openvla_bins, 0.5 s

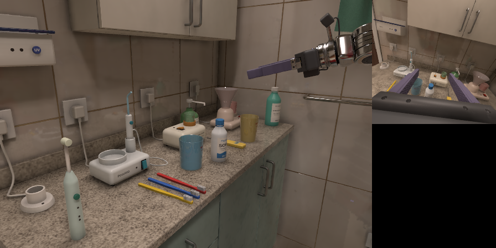R 215 -156 739, -80 11 58, 53 -29 79, 98. Camera 374, 0 -96 -28

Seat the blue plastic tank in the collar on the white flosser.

69 165 136 90 181 126 195
